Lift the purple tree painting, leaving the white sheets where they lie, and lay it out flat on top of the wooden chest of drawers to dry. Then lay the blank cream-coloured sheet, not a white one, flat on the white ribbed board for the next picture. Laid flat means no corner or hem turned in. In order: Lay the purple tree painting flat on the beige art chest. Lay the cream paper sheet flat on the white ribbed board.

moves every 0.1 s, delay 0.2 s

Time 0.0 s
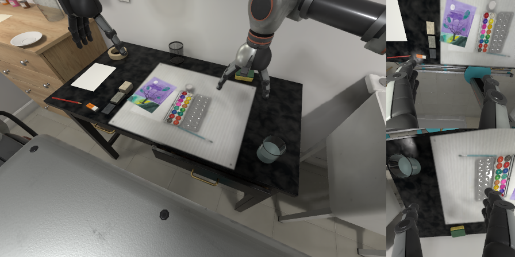C556 R544592354500600500408500540126t500425645i523574647m500574647r477574647e603535296 L432568376500600500592500461126t500576645i523426647m500426647r477426647e382498310

hold
Li500498499r500498499
Li500490495r500490495
Li500486493r500486493
Li500480489r500480489
Li500484491r500484491
Li500487491r500487491
Li500490492r500490492
Li500495495r500495495
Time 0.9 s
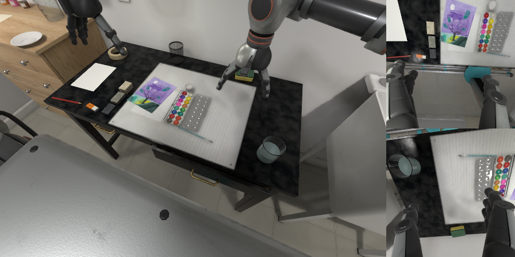C556 R544592354500600500408500540126t500425645i523574647m500574647r477574647e603535296 L432568376500600500592500461126t500576645i523407637m500426647r477407637e382498310

Lt500499500m500501500
R504500496 L496507498500503500500t500494500i500497497m500506500r500497497
R511499489 L491518495500507500500t500488500m500512500
R519498480 L484530491500511500500t500488500m500512500
R526498473 L479539487500516500500t500490500m500511500
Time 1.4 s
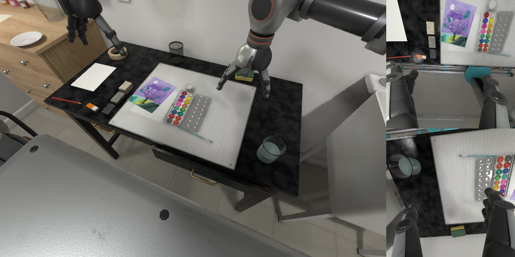C556 R544592354500600500408500540126t500425645i523574647m500574647r477574647e604535296 L431569375500600500591500459126t500574645i523401633m500428647r477401633e381499310

R530498469 L476545485500518500500t500492500m500511500
R532497467 L475547485500518500500t500494500m500511500
R532497466 L475547486500519500500t500494500i500497497m500511500r500497497e480530488
R533497466 L476547486500519501500t500494499m500511500
R533498466 L479545488500519501500t500493499m500511500
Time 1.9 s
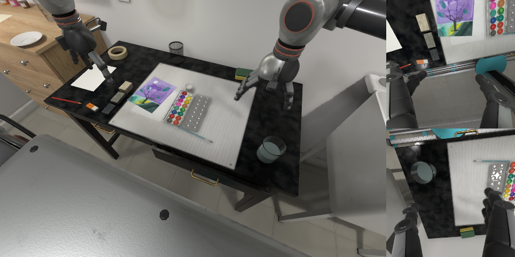C556 R558591339500600501408500540126t500425645i523574647m500574647r477574647e622534285 L420590369501600500576500435096t500560646i523401632m500446647r477400632e368516306

R533498467 L483542493500519501500t500492499m500511500
R533497467 L490536504500519501500t500491500m500512500
R533497467 L500529516500519500500t500491500m500512500
R528498471 L509520523500516500500t500491500m500505500
R522499477 L512511524500512501500t500491500m500505500e499587513
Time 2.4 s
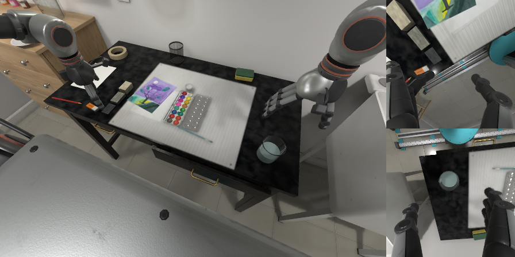C556 R576589321500600501408500540126t500425645i523574647m500574647r477574647e639535267 L410614365500600500547500412072t500551645i523401633m500461647r477401633e363527304

R518499482 L512506524500509501500t500491500e509596514
R517498483 L513505525501508500500t500489500e520579518
R522498478 L520504533501511501500t500498500m500505499e530556528
R529499470 L527503541500514501500t500492498i500498498m500515496r500498498e540542538
R532499468 L531502546500515501500t500497500i500496496m500500499r500496496e542523542
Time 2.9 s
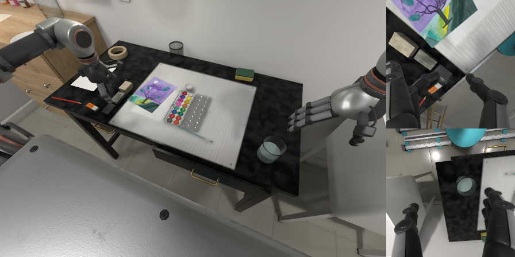C556 R589588308500600500408500540126t500425645i523574647m500574647r477574647e649536251 L416621378501600500525500403052t500539645i523401633m500469647r477401633e366567312

R530498470 L530503545501515501500t500495499i500496497m500503499r500496497e540508540
R523498476 L524502538501513501500t500497501m500492502e532499531
R516499483 L517501528501509501500e524497522
R509499490 L509500516501505500500i500498498r500498498
hold
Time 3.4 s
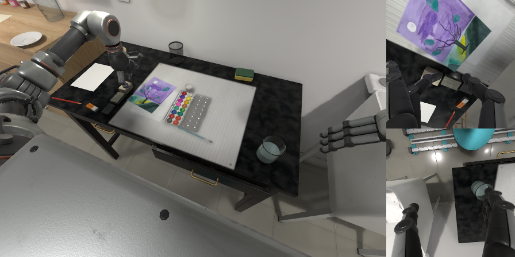C556 R603588293500600500408500540126t500425645i523574647m500574647r477574647e656538229 L430623400500600499499499400041t500533644i523400631m500475645r477400631e386579331

R500500500 L500499501501500500500
hold
hold
L501500500
L502500500 B500501500
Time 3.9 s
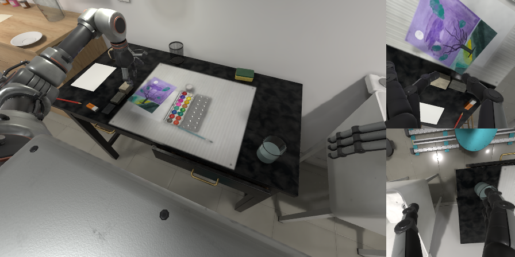C556 R606588290500600500408500540126t500425645i523574647m500574647r477574647e656539225 L433623404500600500494500400044t500531645i523398629m500470647r477398629e390579335

L503500500 B500502501
L503500500 B500503502
L504500500 B500503502
L506500499500501500500 B500504502
L508500499 B500505502
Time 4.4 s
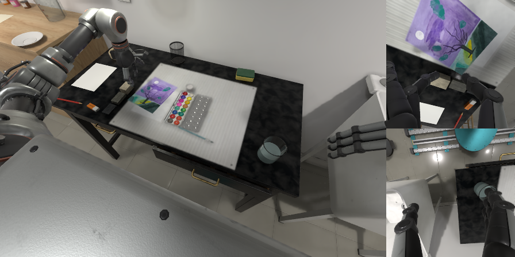C556 R606588290500600500408500540126t500425645i523574647m500574647r477574647e656539225 L434623404500600500494500400044t500531645i523398629m500470647r477398629e390579335

L509500499 B500506502
L509501499 B500506503
L510501498500501500500 B500507503
L512500498 B500508504
L513500499 B500508504
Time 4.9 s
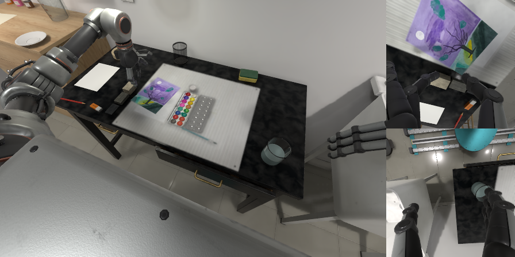C556 R606588290500600500408500540126t500425645i523574647m500574647r477574647e656539225 L438623404500600500494500400044t500531645i523398629m500470647r477398629e392580336

L513500499500501500500 B500509504
L515500498 B500510504
L516500497500501500500 B500510505
L516500497500501500500 B500511505
L517500497 B500512506
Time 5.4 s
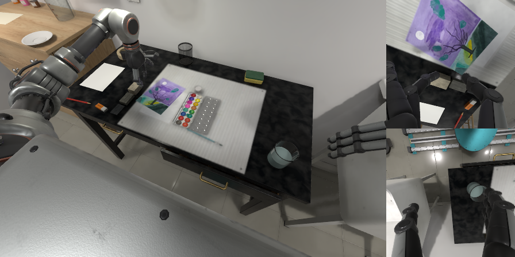C556 R606588290500600500408500540126t500425645i523574647m500574647r477574647e656539225 L445623403500600500492500400044t500531645i523398629m500470647r477398629e396581338

L518500497500501500500 B500512506
L518500497 B500512506
L520500496500502500500 B500513506
L521500496 B500514506
L521500496500501499500e513506505 B500515506
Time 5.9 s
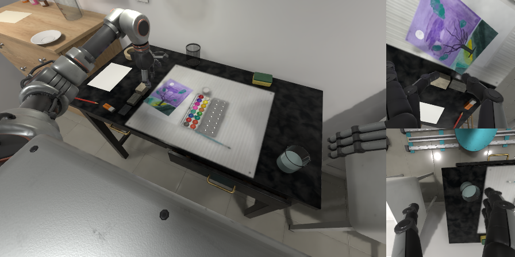C556 R606588290500600500408500540126t500425645i523574647m500574647r477574647e656539225 L455623401500600500490500400044t500531645i523398629m500470647r477398629e401582340

L521500496500501499500e514507504 B501515507
L522500495500502500500 B501515507
L523501495 B500515507
L523500494500501500500 B501516507
L523499494500502500500 B501516508
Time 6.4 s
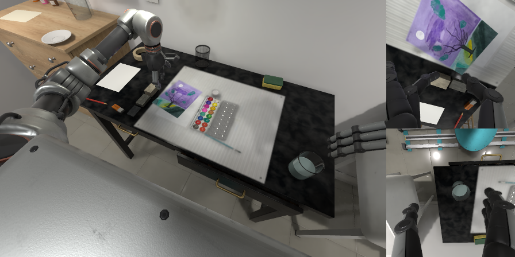C556 R606588290500600500408500540126t500425645i523574647m500574647r477574647e656539225 L467623398500600500487500401044t500531645i523398629m500470647r477398629e408585343

L524500494 B501517508
L524500493500501500500 B501517508
L525500493500502500500 B501517508
L524500493 B502517508
L524500493500501500500 B502517508
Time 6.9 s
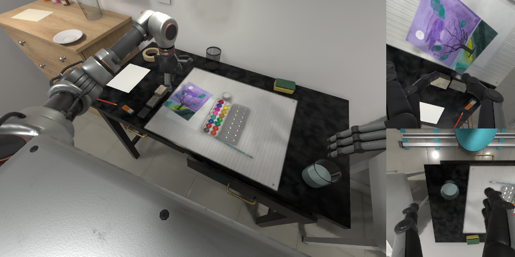C556 R606588290500600500408500540126t500425645i523574647m500574647r477574647e656539225 L480623395500600500485500401044t500531645i523398629m500470647r477398629e416586346

L524501493500502500500e518506503 B501517508
L524500492 B501517508
L525499491500502499500 B502517508
L525499491 B502517508
L524501492499501500500 B502518508
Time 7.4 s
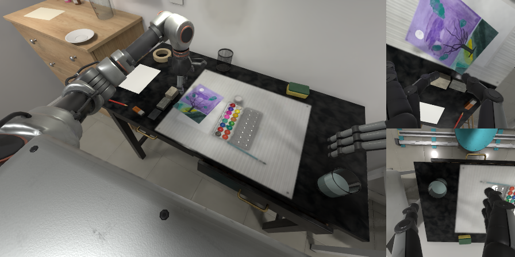C556 R606587290500600500408500540126t500425645i523574647m500574647r477574647e656539225 L493623391499600500482500402044t500531645i523398629m500470647r477398629e426588348

L524501491500502500500 B502518508
L524500491500502500500 B502517508
L523499491500501500500 B503516508
L523500490500501500500 B503516508
L523501490500502500500e519504499 B502517508
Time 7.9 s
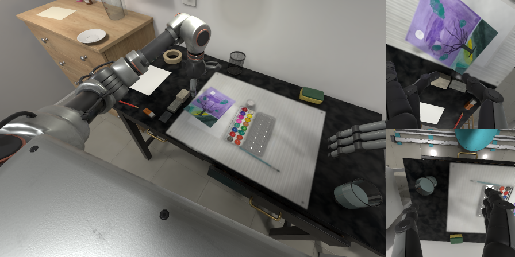C556 R606587290500600500408500540126t500425645i523574647m500574647r477574647e657539225 L506623386500600500478500402044t500531645i523398629m500470647r477398629e436588349

L522500490 B502517507
L521499490500502500500 B503516507
L521500491 B503515507
L522501491500501500500 B502515507
L521500490500501499500 B502515507
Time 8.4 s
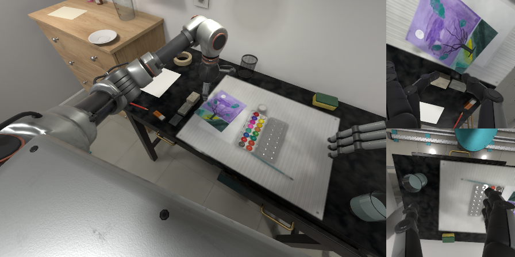C556 R606587290500600500408500540126t500425645i523574647m500574647r477574647e657539226 L519623381500600500475500403044t500531645i523398629m500470647r477398629e446589350

L519499490500502499500 B503515507
L518500491 B503514507
L518500491500501500500e516502497 B503513507
L517500491500501500500 B502513506
L517500491500501500500 B502513506
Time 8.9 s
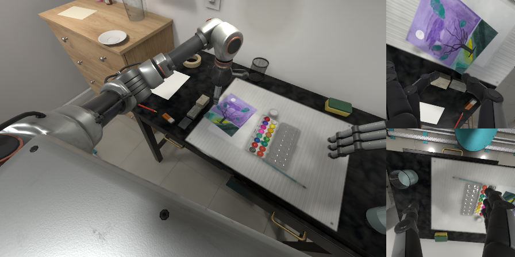C556 R606587290500600500408500540126t500425645i523574647m500574647r477574647e657539225 L530623376500600500473500404044t500531645i523398629m500470647r477398629e454588349

L515499491500501500500 B503512506
L515500492500501500500 B503511505
L515501493500501500500 B502511505
L514500492500501500500 B502510505
L511499492500501500500 B502509505
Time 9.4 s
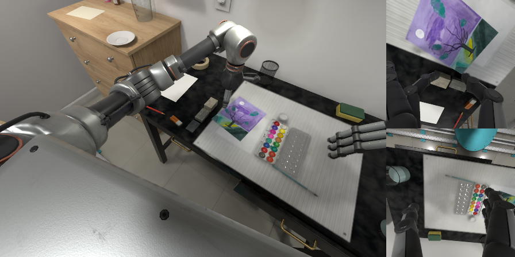C556 R606587290500600500408500540126t500425645i523574647m500574647r477574647e657539225 L538623371500600500471500404044t500531645i523398629m500470647r477398629e462588348

L511500494500501500500 B502509504
L511500494500501500500 B502509504
L510500495 B502508503
L508500494 B502506503
L508500495500501500500e507502497 B501506503
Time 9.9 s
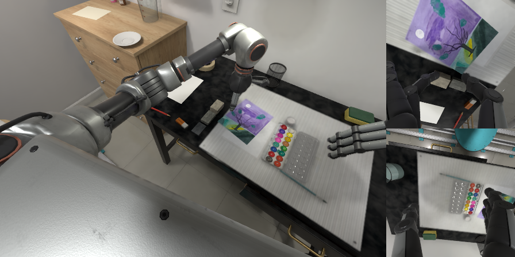C556 R606588290500600500408500540126t500425645i523574647m500574647r477574647e656539225 L545623367500600500469500405044t500531645i523398629m500470647r477398629e467588347

L508500496e507503496 B501505503
L506500496 B502505502
L505500497 B501504502
L504500498 B500503502
L503499498 B501502501
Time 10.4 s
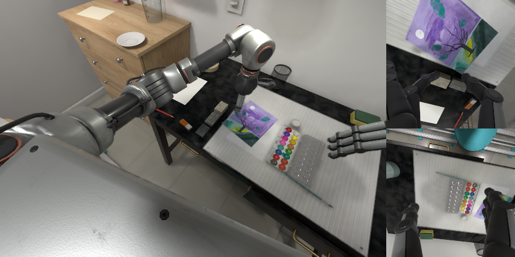C556 R606587290500600500408500540126t500425645i523574647m500574647r477574647e656539226 L549623365500600500468500405044t500531645i523398629m500470647r477398629e472588345

L502500498
L502501500500501500500 B500501500
hold
hold
hold
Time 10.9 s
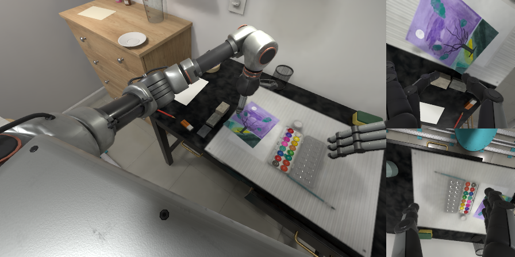C556 R606588290500600500408500540126t500425645i523574647m500574647r477574647e656539225 L550623364500600500468500405044t500531645i523398629m500470647r477398629e473588345

L500500500
hold
hold
L501504501500504500500
L502509502500508500500e499496502
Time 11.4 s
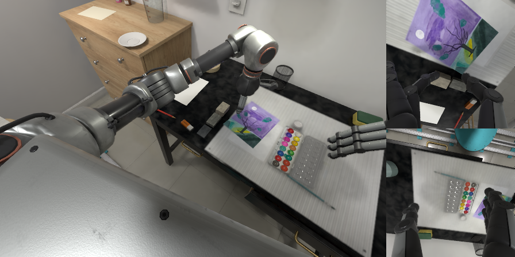C556 R606588290500600500408500540126t500425645i523574647m500574647r477574647e656539225 L550623364500600500468500405044t500531645i523398629m500470647r477398629e473588345

L503513503500511500500e498493504
L503514504500514500500e498491505
L503515504500515500500e498493504
L503515505500514499500e500498501
L503516505500514499500e501501499
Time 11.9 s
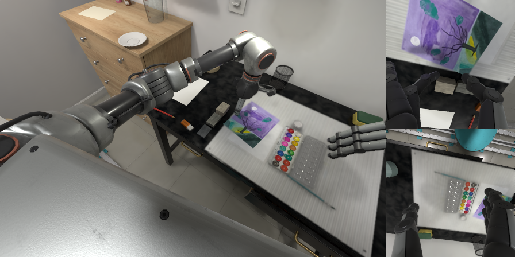C556 R606588290500600500408500540126t500425645i523574647m500574647r477574647e656539225 L552629365499600500450500413044t500531645i523398629m500470647r477398629e472585346

L504516504500514500500
L504516503500514500500
L503516503500513500500
L502516502500508499500
L501515501500504499500
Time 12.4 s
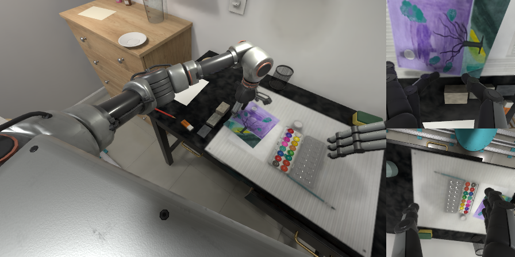C556 R606588290500600500408500540126t500425645i523574647m500574647r477574647e656539225 L554638367500600500429500430044t500531645i523398629m500470647r477398629e474585346

L500509501
L500503500
hold
hold
hold
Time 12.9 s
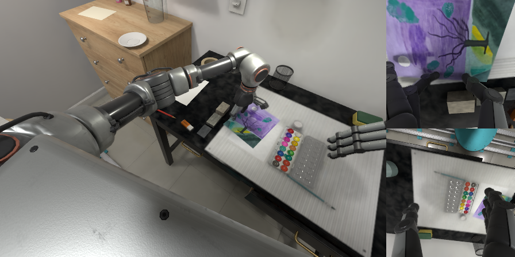C556 R606588290500600500408500540126t500425645i523574647m500574647r477574647e656539225 L554643368500600500425500434044t500531645i523398629m500470647r477398629e474587345

hold
L500501500t500500499
L500502500
hold
Lt500501500
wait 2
L497502496500499501500
L491502488500498501500
L485502480500497500500
L480502475500496500500
L478502473499496501500t500500501
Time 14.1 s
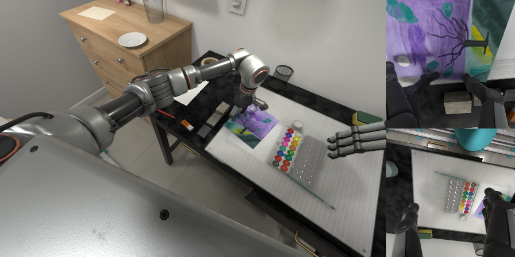C556 R606588290500600500408500540126t500425645i523574647m500574647r477574647e656539225 L553643366500600500426500433044t500532645i523398629m500470646r477398629e472588345

L478502472499496501500
L479502472499496500500
L479503472499496500500
L478503472499496501500t500502501
L478503472500496501500
